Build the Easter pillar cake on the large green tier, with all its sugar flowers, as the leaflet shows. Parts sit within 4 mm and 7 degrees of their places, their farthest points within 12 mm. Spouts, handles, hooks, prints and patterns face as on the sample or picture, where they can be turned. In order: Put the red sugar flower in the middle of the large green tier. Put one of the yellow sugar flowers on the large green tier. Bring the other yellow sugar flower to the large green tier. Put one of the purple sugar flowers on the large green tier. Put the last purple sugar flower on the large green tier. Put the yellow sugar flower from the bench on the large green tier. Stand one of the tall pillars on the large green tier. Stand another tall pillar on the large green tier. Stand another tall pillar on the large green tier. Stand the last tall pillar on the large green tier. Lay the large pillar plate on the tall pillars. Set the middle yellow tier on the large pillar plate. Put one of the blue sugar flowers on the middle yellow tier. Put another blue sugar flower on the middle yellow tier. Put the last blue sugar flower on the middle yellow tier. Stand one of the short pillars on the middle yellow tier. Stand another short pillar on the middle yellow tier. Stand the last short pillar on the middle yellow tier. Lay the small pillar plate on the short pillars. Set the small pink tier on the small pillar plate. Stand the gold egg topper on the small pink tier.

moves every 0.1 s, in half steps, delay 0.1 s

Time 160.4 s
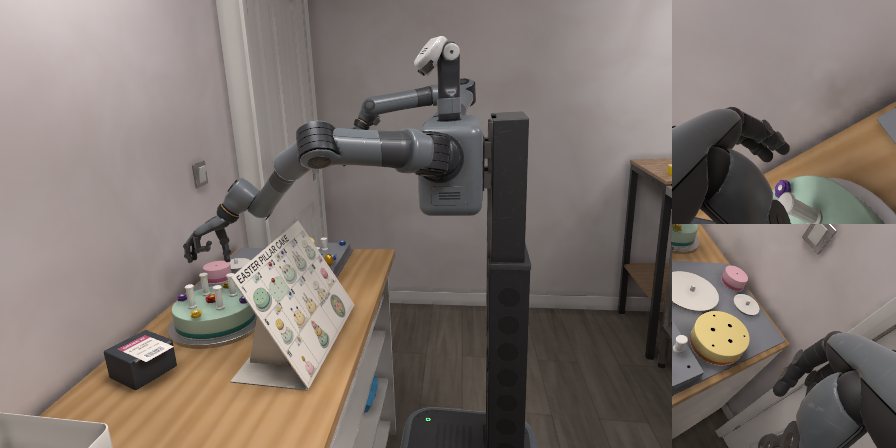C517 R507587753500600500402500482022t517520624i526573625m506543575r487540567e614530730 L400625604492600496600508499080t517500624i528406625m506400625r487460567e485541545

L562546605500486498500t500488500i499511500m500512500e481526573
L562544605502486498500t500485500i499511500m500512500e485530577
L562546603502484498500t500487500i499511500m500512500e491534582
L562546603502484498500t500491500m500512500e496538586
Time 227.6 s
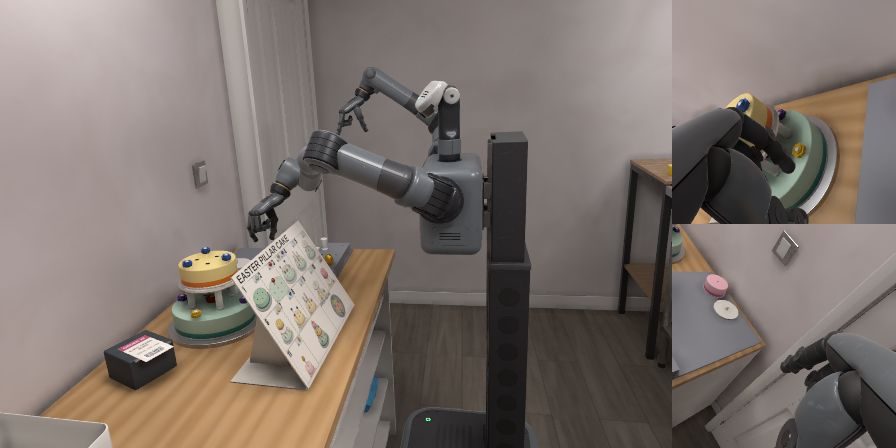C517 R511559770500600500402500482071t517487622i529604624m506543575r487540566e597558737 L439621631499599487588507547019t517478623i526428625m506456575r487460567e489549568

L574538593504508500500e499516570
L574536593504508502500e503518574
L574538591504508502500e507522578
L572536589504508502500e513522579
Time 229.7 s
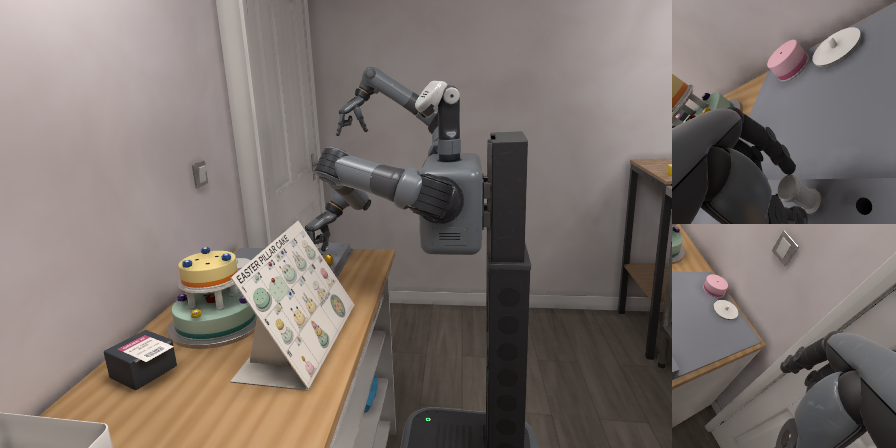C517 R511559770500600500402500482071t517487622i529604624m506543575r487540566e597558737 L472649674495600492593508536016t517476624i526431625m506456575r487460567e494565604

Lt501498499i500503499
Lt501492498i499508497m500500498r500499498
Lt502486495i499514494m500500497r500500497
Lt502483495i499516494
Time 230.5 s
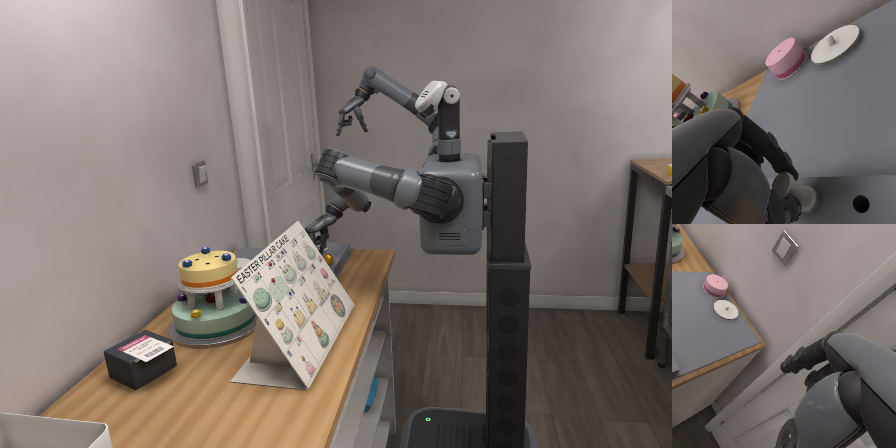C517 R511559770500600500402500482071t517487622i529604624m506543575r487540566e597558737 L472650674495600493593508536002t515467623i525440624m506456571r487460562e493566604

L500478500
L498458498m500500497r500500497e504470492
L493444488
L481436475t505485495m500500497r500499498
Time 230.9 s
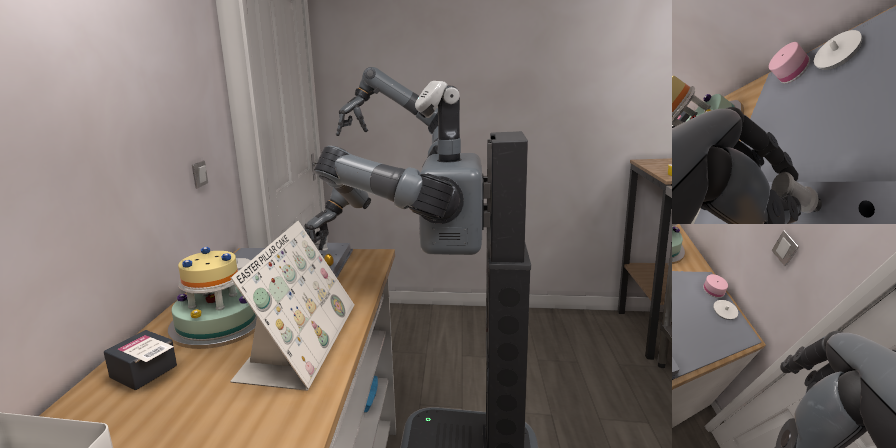C517 R511559770500600499402500482071t517487622i529604624m506543575r487540566e597558737 L472646674495600493593508536002t515466623i525440624m506456568r487460559e494563603

L456438450
L433444425498498500500
L424448411498496500500m500499498r500499499e484464413
L422450409e490466412
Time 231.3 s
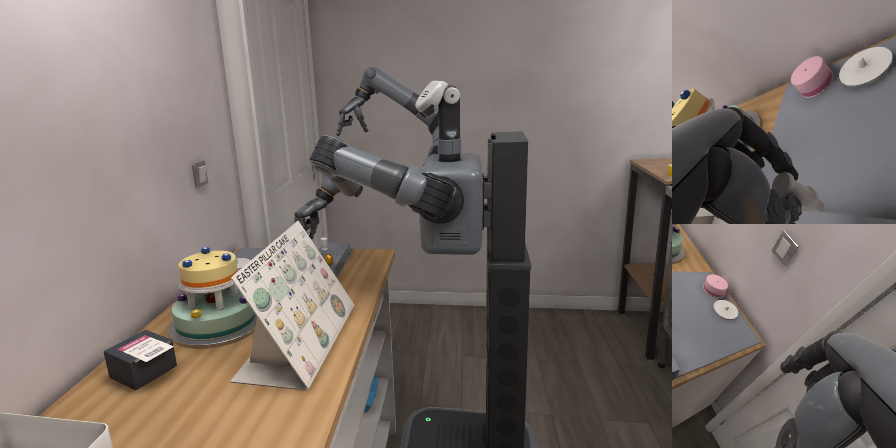C517 R511559770500600499402500482071t517487622i529604624m506543575r487540566e597558737 L463632664494600492593508536002t516467623i525440624m506456565r487459557e491555591

L424450411500498500500e494472412
L424450411e499478416
L424450411500498500500e503482420
L424450409498496500500e507486424
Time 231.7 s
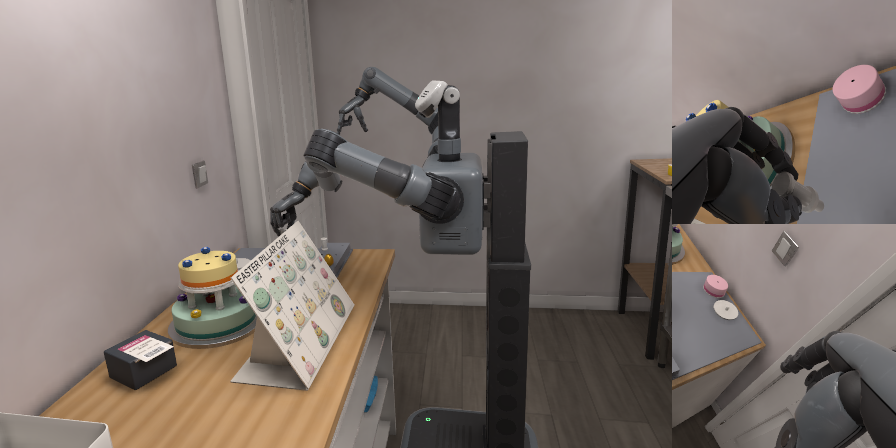C517 R511559770500600499402500482071t517487622i529604624m506543575r487540566e597558737 L446621644495600492592508538002t516467623i525440624m506455563r487458557e489548571

L422450409e509490432
L422450411500498500500e513494436
L424450411500498500500e512496442
L424450411500496500500e512498450
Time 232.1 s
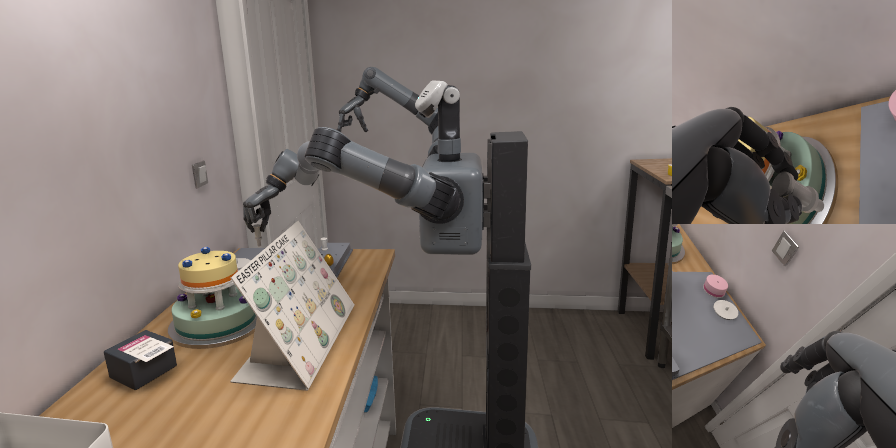C517 R511559770500600499402500482071t517487622i529604624m506543575r487540566e597558737 L429611624495600492591508540002t516467623i525440624m506455563r487458557e491546556

L424450409e512500458
L424450411e509502466
L426452413498498502500e505504474
L431460419500496502500e503504484
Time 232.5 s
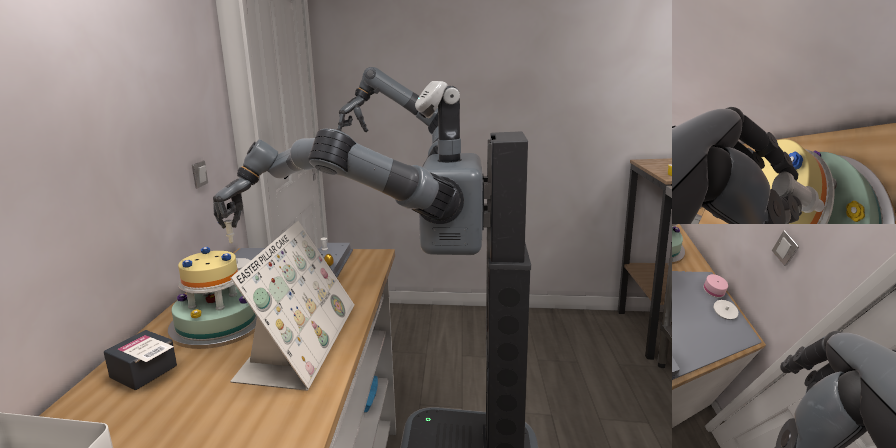C517 R511559770500600500402500482071t517487622i529604624m506543575r487540566e597558737 L412600604496600492591507541002t516467623i525440624m506455563r487458557e494546546

L443474432
L454486446
L462504454498498500500
L466520461
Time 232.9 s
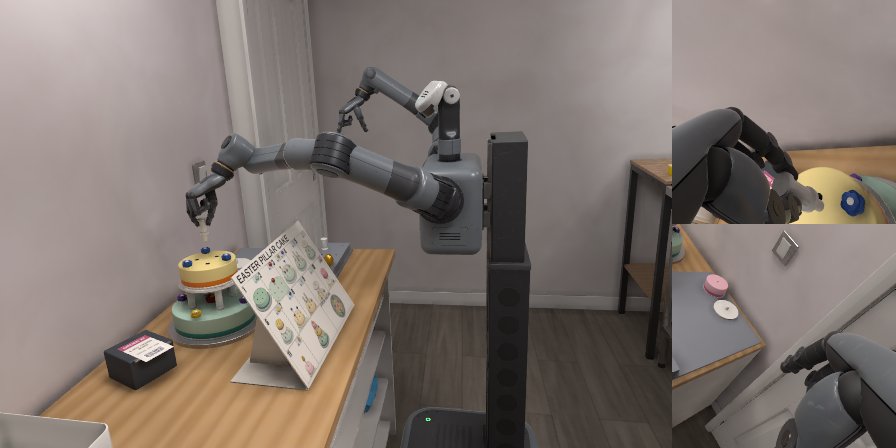C517 R511559770500600500402500482071t517487622i529604624m506543575r487540566e597558737 L399593589495600492590507543002t516467623i525440624m506455563r487458557e494548543

L477534475
L489538488
L498526496
hold
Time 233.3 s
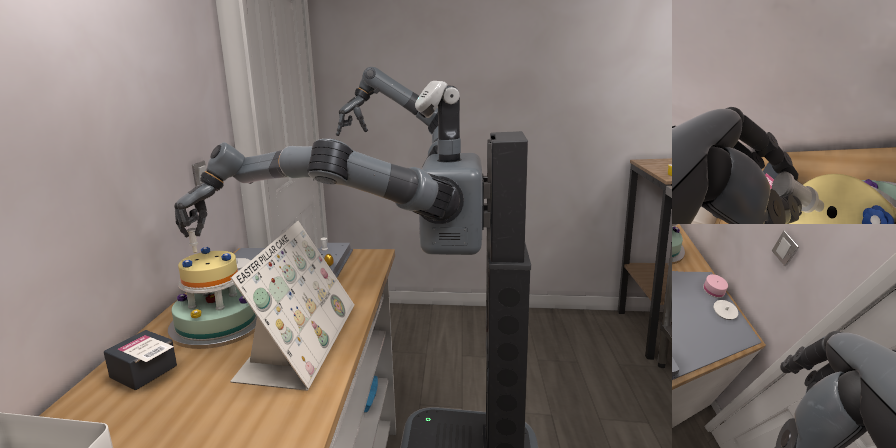C517 R511559770500600500402500482071t517487622i529604624m506543575r487540566e597558737 L394600583496600491590507543002t516467623i525440624m506455563r487458557e492551543

hold
L500498500
L500500500
L500506502500500502500
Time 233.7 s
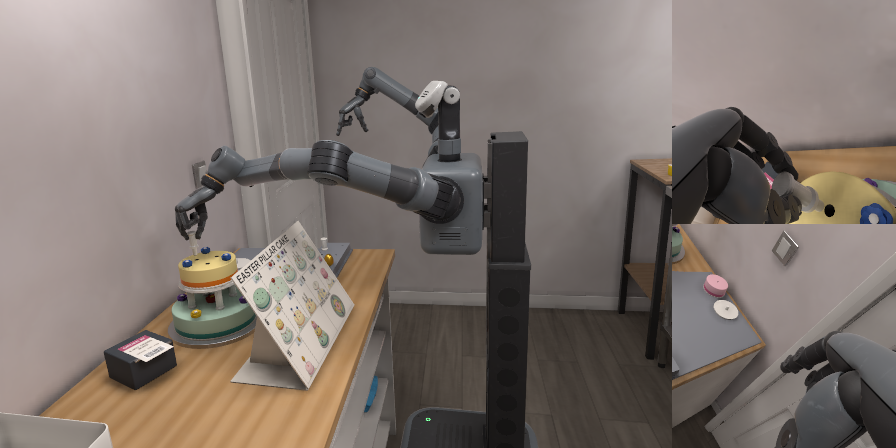C517 R511559770500600500402500482071t517487622i529604624m506543575r487540566e597558737 L394601583495600491590508543002t516467623i525440624m506455563r487458557e492552543

L502512506
L502514504
L502512502
L500508502
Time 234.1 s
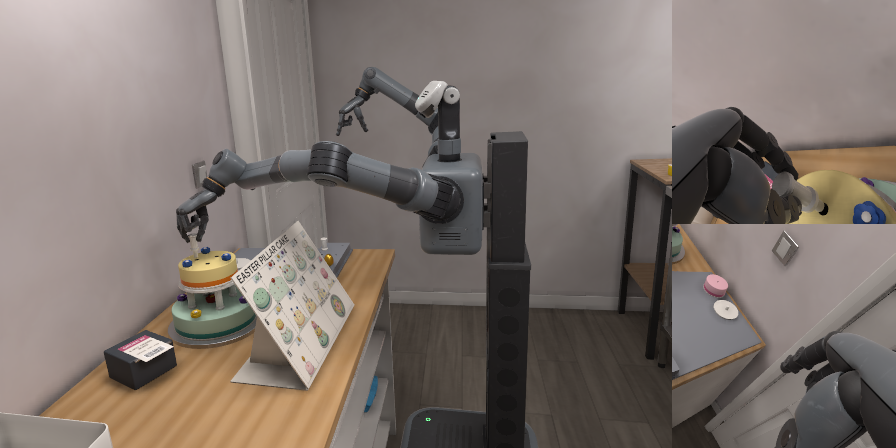C517 R511559770500600500402500482071t517487622i529604624m506543575r487540566e597558737 L394603584495599491590509543002t516467623i525440624m506455563r487458557e492552543

L500506500
L500504500
hold
hold
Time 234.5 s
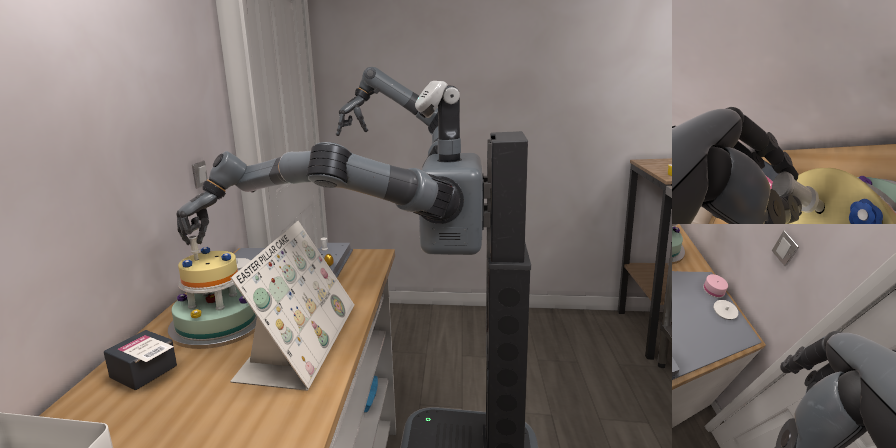C517 R511559770500600500402500482071t517487622i529604624m506543575r487540566e597558737 L394604584495599491590509543002t516467623i525440624m506455563r487458557e491553542

L502508500e502496502
L502516500
L500520500t505484495r500499500
L498526498
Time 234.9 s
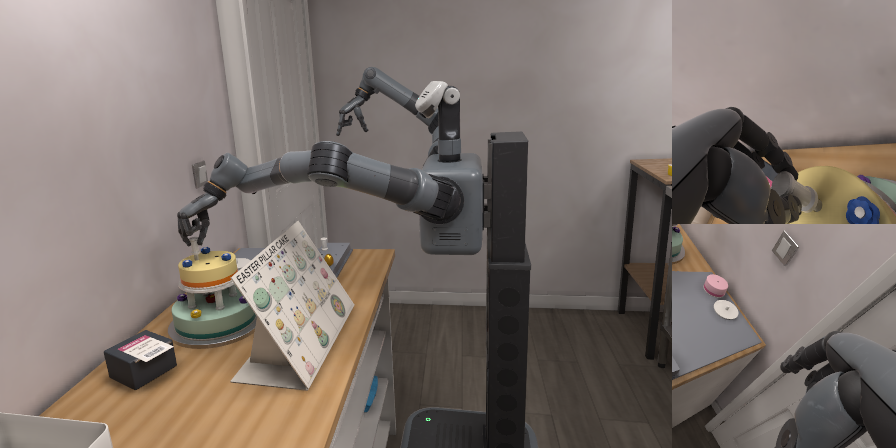C517 R511559770500600500402500482071t517487622i529604624m506543575r487540566e597558737 L394606584494599491590509544002t516466623i525440624m506455563r487458557e492552543

L498528498
L498528498
L500528498
L500526500
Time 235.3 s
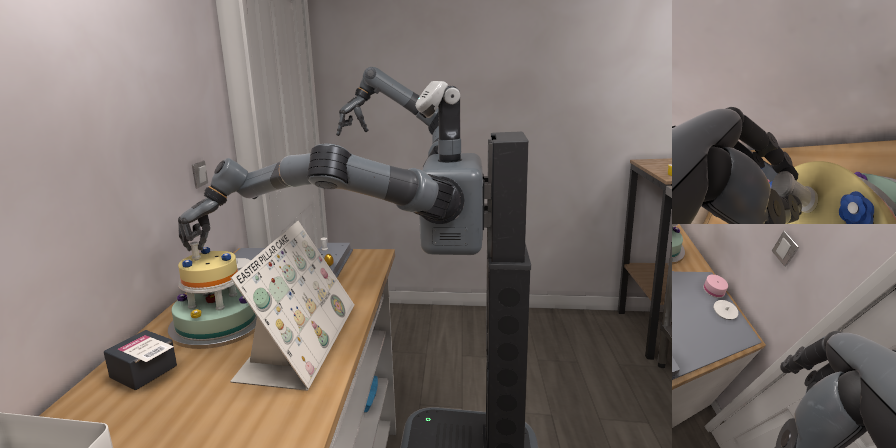C517 R511559770500600500402500482071t517487622i529604624m506543575r487540566e597558737 L394610584494599491590509543002t516466623i525440624m506455563r486457557e491554542

L500520500
hold
hold
L498508500t504489497i499513496
L498500498t502496499i500504499
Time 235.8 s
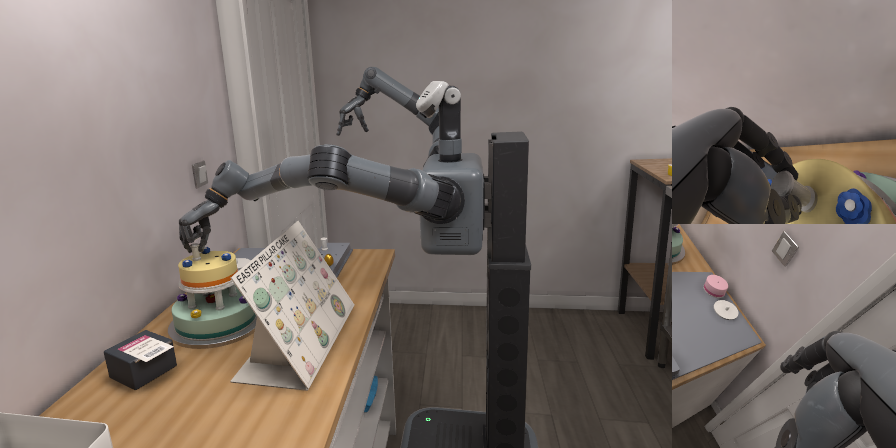C517 R512559770500600500402500482071t517487622i529604624m506543575r487540566e597558737 L394610584494599492589509544002t516466623i525439624m506455563r486457557e491554542

L498498500t500501500i500499500
Lt500501500i500499500
Lt500501500i500498500
L500496500t500502500i500498500
